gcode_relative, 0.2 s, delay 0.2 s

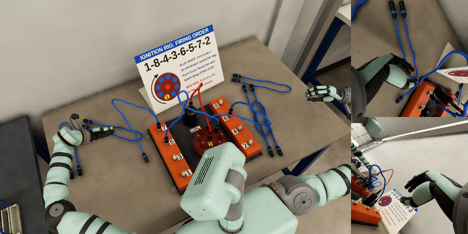R 358 -550 235, 51 71 -48, 24 42 87, 22, tips 12 22 104, 20 57 105, 5 57 105. L 660 202 112, -2 -99 -15, -33 -13 93, 21, tips 13 -24 104, 20 -58 105, 5 -58 105. Base. Camera 4 189 1052, 52 -23 -83, -44 -90 -3

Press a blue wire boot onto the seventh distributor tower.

T2 G91 G1 X-6.5 Y-0.4 Z1.1 A-0.8 B6.9 C3.9 S19.8
T2 M100 (thumb) -0.7 0.5 0.8
T2 M100 (middle) 0.0 0.9 0.1
